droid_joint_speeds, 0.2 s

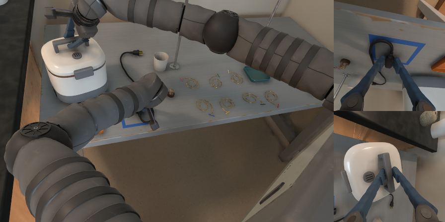R joints 84 0 -78 39 -142 70 -60, 835 -1 992, 60 10 -79, 80 -14 59, 18. L joints 75 8 -103 84 -152 70 -133, 589 -103 801, 46 -21 -86, 43 90 0, 24. Camera 137 270 1473, 42 -51 -75, -67 -74 12

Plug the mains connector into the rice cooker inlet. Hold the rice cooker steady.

[0.01, 0.03, 0.01, 0.03, 0.03, 0.02, -0.06, 1.00, 0.03, 0.01, 0.01, 0.03, 0.02, 0.02, -0.01, 1.00]
